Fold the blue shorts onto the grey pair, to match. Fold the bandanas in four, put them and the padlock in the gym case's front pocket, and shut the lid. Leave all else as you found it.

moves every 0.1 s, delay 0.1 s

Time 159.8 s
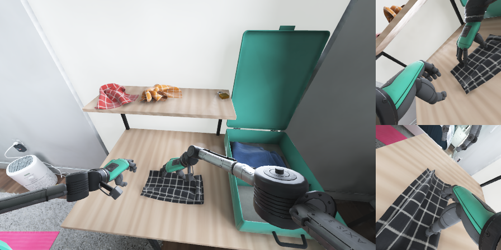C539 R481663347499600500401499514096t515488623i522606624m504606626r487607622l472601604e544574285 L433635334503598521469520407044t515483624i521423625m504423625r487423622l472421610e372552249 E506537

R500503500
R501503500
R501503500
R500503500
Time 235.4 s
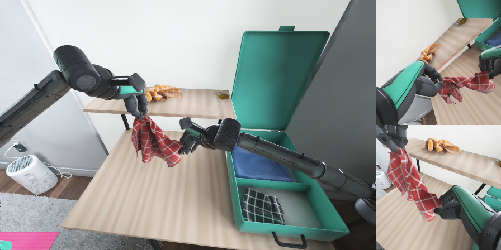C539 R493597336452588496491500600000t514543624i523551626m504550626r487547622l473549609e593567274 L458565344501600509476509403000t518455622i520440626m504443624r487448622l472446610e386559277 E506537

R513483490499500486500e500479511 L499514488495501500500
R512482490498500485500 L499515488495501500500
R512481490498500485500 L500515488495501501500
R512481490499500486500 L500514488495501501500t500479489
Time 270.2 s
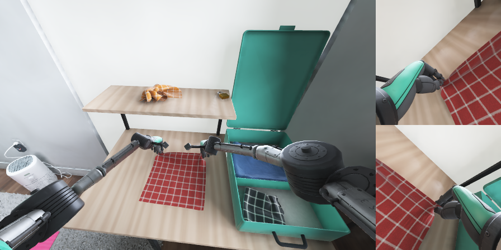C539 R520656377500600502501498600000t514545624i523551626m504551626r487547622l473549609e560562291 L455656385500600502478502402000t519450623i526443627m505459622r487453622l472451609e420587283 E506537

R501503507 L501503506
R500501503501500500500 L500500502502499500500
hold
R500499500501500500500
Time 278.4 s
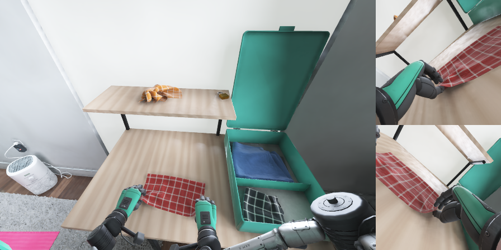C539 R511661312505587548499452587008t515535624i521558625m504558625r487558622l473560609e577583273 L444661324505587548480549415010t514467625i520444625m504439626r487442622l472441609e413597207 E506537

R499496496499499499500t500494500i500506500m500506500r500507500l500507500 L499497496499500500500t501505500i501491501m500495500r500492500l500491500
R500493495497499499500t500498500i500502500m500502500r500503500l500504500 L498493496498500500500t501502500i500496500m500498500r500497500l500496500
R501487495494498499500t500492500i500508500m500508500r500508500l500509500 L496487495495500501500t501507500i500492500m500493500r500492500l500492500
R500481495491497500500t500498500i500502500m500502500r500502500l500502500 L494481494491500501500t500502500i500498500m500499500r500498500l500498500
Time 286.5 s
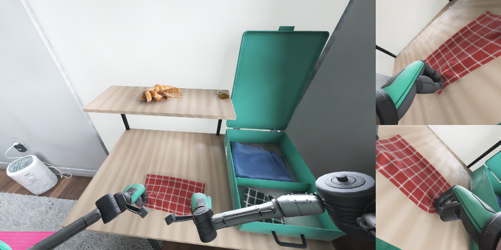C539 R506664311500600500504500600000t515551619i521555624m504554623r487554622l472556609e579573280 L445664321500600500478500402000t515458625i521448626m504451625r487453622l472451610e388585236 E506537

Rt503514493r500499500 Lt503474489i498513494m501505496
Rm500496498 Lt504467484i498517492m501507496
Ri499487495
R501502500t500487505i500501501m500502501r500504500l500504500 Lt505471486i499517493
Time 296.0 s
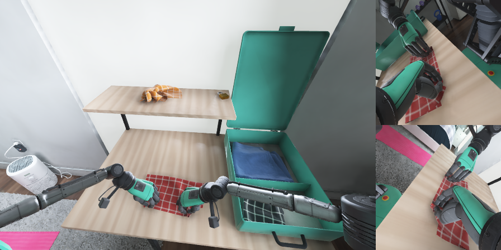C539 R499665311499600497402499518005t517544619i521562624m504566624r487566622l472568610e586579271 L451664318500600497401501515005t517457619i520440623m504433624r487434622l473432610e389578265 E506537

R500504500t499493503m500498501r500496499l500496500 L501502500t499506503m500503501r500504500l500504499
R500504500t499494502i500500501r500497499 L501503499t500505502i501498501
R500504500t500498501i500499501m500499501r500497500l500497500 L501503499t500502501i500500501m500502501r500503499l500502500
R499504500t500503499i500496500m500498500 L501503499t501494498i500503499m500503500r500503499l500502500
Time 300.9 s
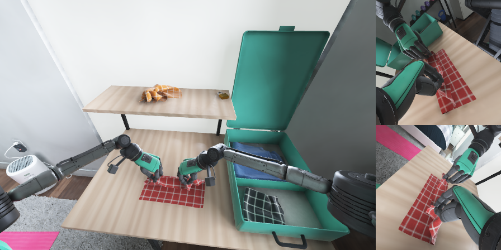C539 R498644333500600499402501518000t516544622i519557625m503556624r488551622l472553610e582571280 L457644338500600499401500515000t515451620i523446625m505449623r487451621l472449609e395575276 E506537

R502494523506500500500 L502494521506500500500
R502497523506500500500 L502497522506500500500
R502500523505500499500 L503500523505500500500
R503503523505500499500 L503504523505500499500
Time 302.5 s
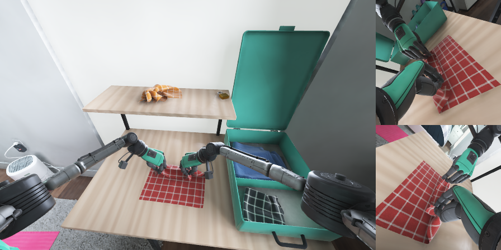C539 R500653347501600507402500518000t516544622i519557625m503556624r488551622l472553610e572575282 L459653351500600506401500515000t515451620i523446625m505449623r487451621l472449609e406579282 E506537

R497506475494500501500 L497505475494500501500
R498506475494500500500 L497505475495500501500
R498505476495500500500 L498505476496500500500
R498505478496500500500 L498505478496500500500
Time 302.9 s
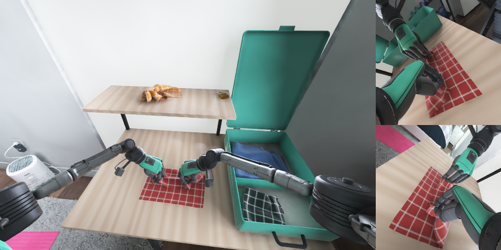C539 R499655336500600498402500518000t516544622i519557625m503556624r488551622l472553610e575576279 L458655341499600498401500515000t515451620i523446625m505449623r487451621l472449609e402580278 E506537

R498504482497500501500 L498504482496500500500
R499503486497500501500 L498503487
R499501492 L499502492498500500500
R499500496 L500501496
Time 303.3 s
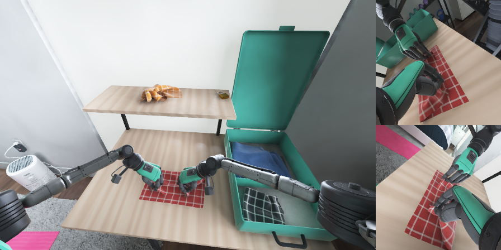C539 R498657329499600494402500518000t516544622i519557625m503556624r488551622l472553610e578577277 L457657333499600494401500515000t515451620i523447625m505449623r487451621l472449609e398580274 E506537

R500500498 L500500498
hold
R500500500
hold
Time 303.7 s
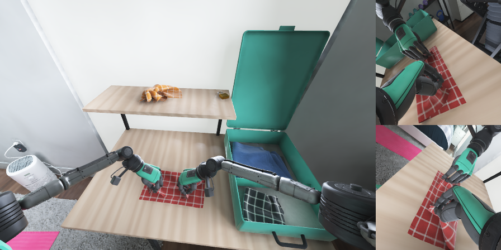C539 R498657327499600493402500518000t516544622i519557625m503556624r488551622l472553610e578578277 L457657332499600493401500515000t515451620i523447625m505449623r487451621l472449609e398580274 E506537

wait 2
R500501498 L500501498501500500500
R500502496501500500500 L499502496
R500505492502500499500 L498504492502500500500
R499507489503500499500e505499498 L498506490503500500500
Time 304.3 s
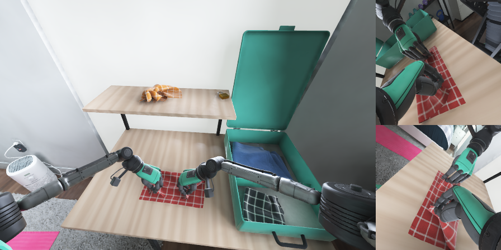C539 R497658327499600493402500518000t516544622i519557625m503556624r488551622l472553610e579578276 L457658331499600493401500515000t515451620i523447625m505449623r487451621l472449609e397580273 E506537

R499509488 L499509490
R499510491 L499510491
R499509494501500500500 L499508494
R500506497 L499505497
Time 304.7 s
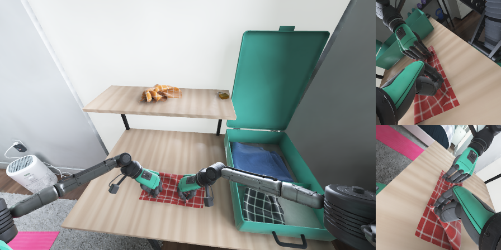C539 R497661323500600496402501518000t516544622i519557625m503556624r488551622l472553610e580578276 L456661328499600496401500515000t515451620i523447625m505449623r487451621l472449609e396581270 E506537

L500503499
hold
hold
hold
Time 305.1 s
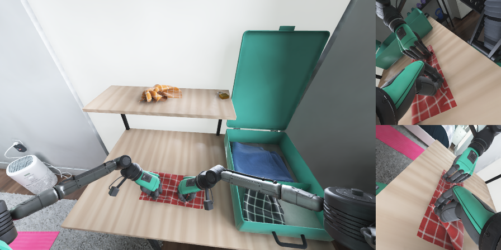C539 R497663322500600497402501518000t516544622i519557625m503556624r488551622l472553610e580579275 L456663327499600496401500515000t515451620i523447625m505449623r487451621l472449609e396581270 E506537

R500500500
hold
R499501500 L500500500
hold
R501501500t503519491i501485494m501494498l500501500 Lt503485493i497513495r500499500l500499500
Rt501509497i501491497m501496499r500503500l500503500 L498500500t501496498i497507497m499500500r500496501l500496500
R503501499t500495501i501500499m500502500r500507500l500505500 L497499500t500510503i498498500m499494502r500492500l500493500
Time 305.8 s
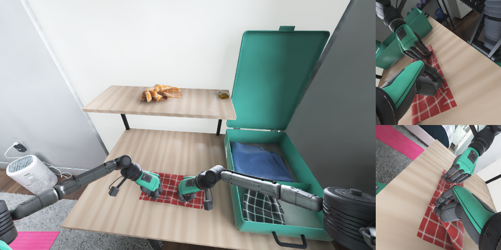C539 R497664322500600497402501518000t516544622i520557625m504556624r488551622l472553610e580579275 L456663327499600496401500515000t515451620i523446625m505449623r487451621l472449609e396581270 E506537

R503501499t498491502i500503500m500503500r500508500l500505499 L497499500t500515504i499495500m500492502r500493500l501494500
R503501499t498487502i500506500m500506500r500508500l500507500 L498499500t500514503i500495500m500492501r500493500l500494500
R503500499t499490502l500507500 L497500500t500510501i500494500m500494500r500493500l500493500
R503500499t500493501i500506501m500505501r500505500l500507500 L497500500t500505500i500496500m500496500l500494500
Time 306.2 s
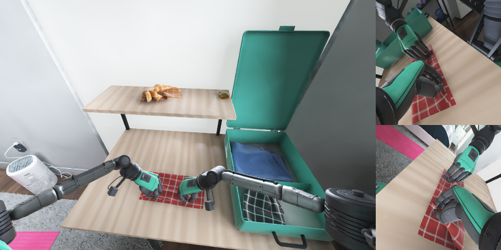C539 R498664322500600497402501518009t515536624i521559625m504560625r488560622l472560609e580579274 L455663327499600496401500515007t515464624i521442625m504442625r487442621l473441609e395581270 E506537

R503501499i500505500r500504500l500505500 L497500500t500505500i500495500m500495500r500495500l500494500
R503501499t500496500i500506500m500505500r500505500l500505500 L497500501t500505500i500495500m500495500r500495500l500495500
R503501499i500506500m500505500 L497500501t500505500i500495500m500495500r500495500l500495500
R503501499t500496500i500506500m500506500r500504500l500504500 L498499501t500505500i500496500m500496500r500496500l500495500
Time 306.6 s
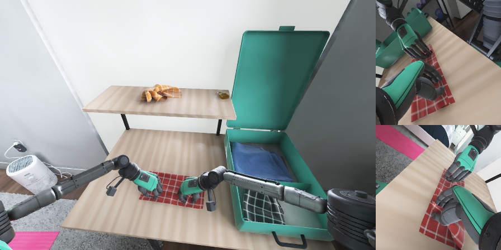C539 R499664321500600497402501518022t515529625i521565625m504565625r488566622l472567609e581579274 L453663327499600496401500515020t515470624i521436625m504435625r487435621l472434609e395581269 E506537

R503501500t500496500i500506501m500506501r500504500l500504500 L498499500t500505500i500496500m500496500r500496500l500495500
R503500500t500495500i500507501m500508501r500505500l500505500 L497500500t500505500i500495500m500495500r500495500l500495500
R503500499i500507500m500508501l500504500 L497500500t500504500l500496500
R503501499t500495500i499507500m500508501r500504500l500504500 L497500501t500505500i500495500m500495500r500495500l500496500
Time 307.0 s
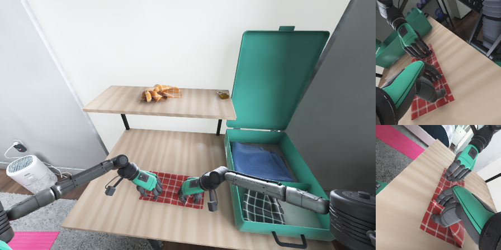C539 R501664321500600497402500518033t515524625i521571626m504571625r488571622l472573609e582579273 L452663327499600496401500515031t515476624i521430625m504430625r487430621l472427609e395581269 E506537

Ri499506499m500506500r500503500l500504500 L498500501l500496500
R502500500t501495500i500506500m501507500r500505500l500505500 L498500500t500505500i500495500m500495500r500495500l500495500
R503500499i500505500m501507500 L497499500
R503500499t500494500i501502500m500508500r500505500l500505500 L497499501t500505500i500495500m500495500r500495500l500496500
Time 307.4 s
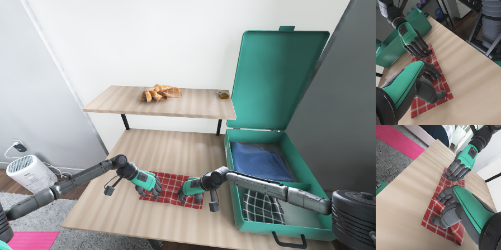C539 R502664321500600497402500518045t515519625i520580625m504578625r488576622l472578609e583579273 L451663327499600496401500515041t515481624i521425625m504425625r487424621l472422609e394580269 E506537

R503500500t500496500i500499500 L497500501l500497500
R502500500
Rm500501501r500501500 Ll500499500
Ri500499500
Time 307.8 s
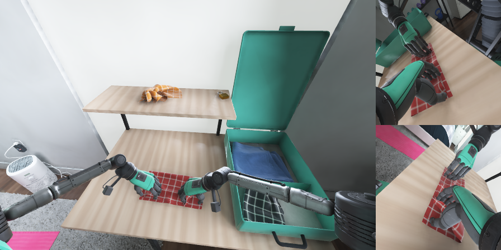C539 R503664321500600497402501518054t515514625i521581625m504585625r488580622l472583609e584579273 L450663328499600496401500515051t514486624i521420625m504420625r487420621l472418609e394580269 E506537

Rm500499501
Rm500498500
Rm500497500 L500499500
R500499500 L500497500501499500500
R500497500t500499500r500501500 L499493500501498500500
R500493500m499498500 L498489500500496500500
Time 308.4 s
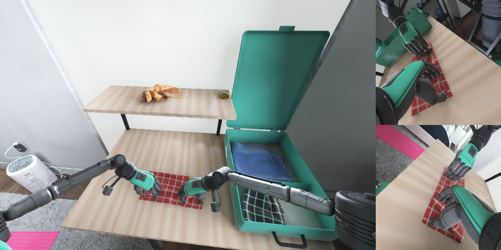C539 R503664321500600497402501518053t515513625i521580625m504582625r488581622l472583609e584579272 L450662328499600497401500514051t514486624i521420625m504420625r487419621l472417609e394580269 E506537

R500490500499501500500m500499500 L496484500500494500500
R499488499499502501500 L495481499500491499500
R500488498500504501500 L492479500500488499500
R500490498500505500500 L490480501500485500500
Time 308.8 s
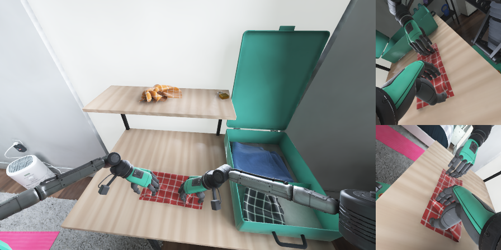C539 R503660320499600496402500520053t515513624i521580625m504581625r487581622l472583609e586578273 L448655328500600497400500503051t514486624i521420625m504420625r487419621l472417609e389577266 E506537

R501492498500505500500 L488481501501483500500
R501493499500506500500 L487482501501483500500
R501493498500507500500t500501500m500499500r500499500 L486483501500483500500m500501500
R501493498500507500500 L486484501500482500500
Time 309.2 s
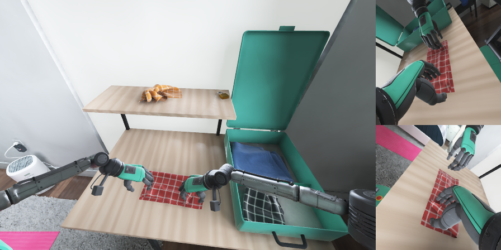C539 R503656320499600497404500528053t515513624i521580625m504581625r487581622l472583609e589576272 L443647328500600498402500480051t514486624i521420625m504420625r487419621l472417609e382569261 E506537

R502494497500506499500 L486484501501482500500
R501494497500506499500 L486484501501483500500
R501494498500506500500i500499500l500499500 L487483501501483500500i500501500r500501500l500501500
R501494498500506500500e505497498 L488484501500484500500
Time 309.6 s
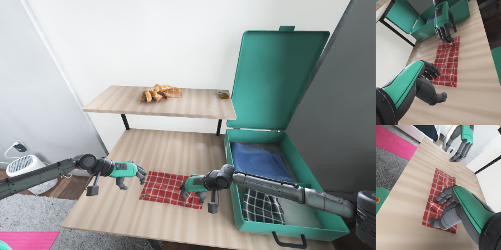C539 R503654319500600497407501537052t515514625i521580625m504580625r488581622l472583609e591575271 L437641329500600500410500456051t514486624i521420625m504420625r487419621l472417609e376560256 E506537

R501495498500505500500 L489487501500486500500
R501496499500504500500 L491490501500489500500
R501498499499503500500 L494493500500493500500
L497495500500496500500
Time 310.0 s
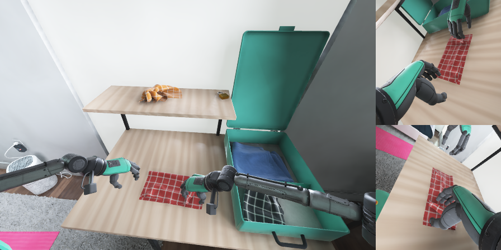C539 R504652318499600497410501543051t515514624i521580625m504580625r488581622l472582609e593575270 L433636330500600500420500440050t514486624i521421625m504421625r487420621l472418609e372552253 E506537

R500499499
L500500500500499500500
R500499500 L500500500
hold
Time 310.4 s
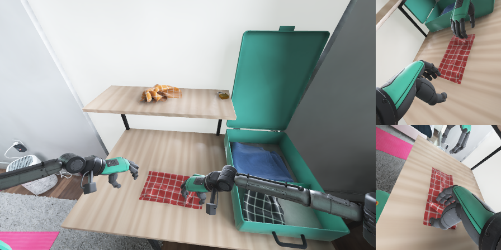C539 R504652318499600496410501544051t515514624i521579625m504580625r488581622l472582609e593575269 L433635330501600500422501437050t514486624i521421625m504421625r487420621l472418609e372550253 E506537

hold
Rt500501500m500499500r500499500 L500500500
R500500500 L501501500
R500500500500500499500t500503500i500499500 L502502501500501500500
Rt500501500 L503503501
R500501500501500499500 L504504501500501500500
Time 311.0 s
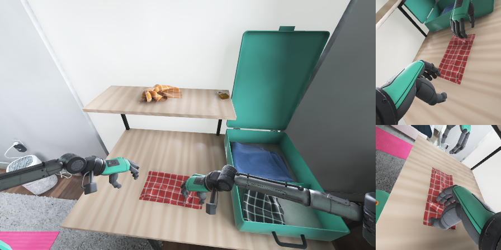C539 R504652318500600496410501544050t515515625i521579625m504579625r488580622l472582609e593575269 L433635330501600500422501438050t514486624i521421625m504421625r487420621l472418609e372551253 E506537

L505504501
R500501500500500499500t500501500r500499500l500499500 L505503502500501500500
Ri500499500m500499500 L504503502
R500500500500500499500 L504504502500501500500
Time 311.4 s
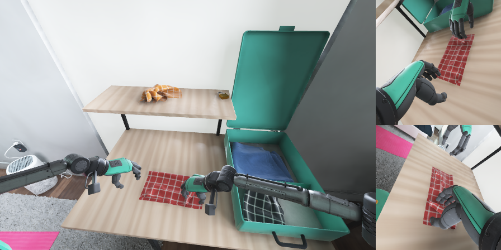C539 R504652318501600497410502544049t515515625i521579625m504579625r488580622l472582609e593575270 L435637330501600500421500439050t514486624i521421625m504421625r487420621l472418609e373554254 E506537

L504504501500501500500
R500500500500500499500 L504504501
L504504501501501500500
R500501500500500499500 L505504501500502500500
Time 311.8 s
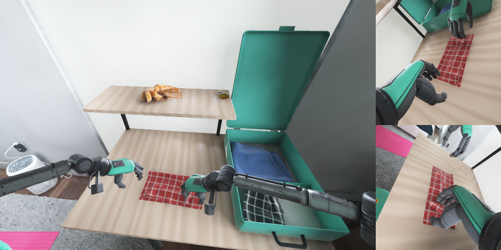C539 R504652318502600497410503544047t515516625i521578625m504578625r488579622l472581609e592575270 L437639331500600500420500440050t514486624i521421625m504421625r487420621l472418609e374556254 E506537

L504503501
R500501500501500499500r500499500l500499500 L504503502
Rt500505500i500498500m500499500 L504504502501501501500
R500500500500500499500t500501500i500499500r500499500 L504504501
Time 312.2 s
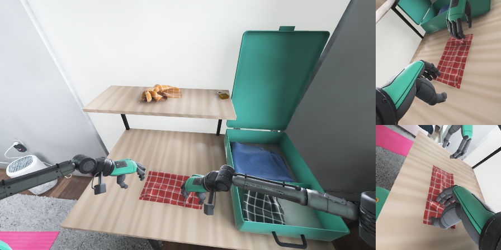C539 R504653318503600497410504544047t515516625i521578625m504578625r488579622l472581609e592575270 L438640332500600500419500441050t514486624i521421625m504421625r487420621l472418609e375559255 E506537

R500500500 L504503501500501500500
R500500500500500499500t500498500 L504503502
L505504502500501500500
R500501500500500499500 L504504501500501500500
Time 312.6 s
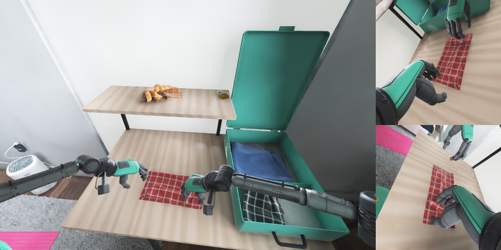C539 R504653319505600497411505544045t515517625i521577625m504577625r488578622l472580609e592575270 L440642332500600500418500442050t514486624i521421625m504421625r487420621l472418609e376561256 E506537

R501501500500500498500 L504504501500501500500
L504504501500501500500
Rt500501500r500499500l501498500 L504504501500501500500
R500500500500500499500i500499500m500499500 L504503501500501500500
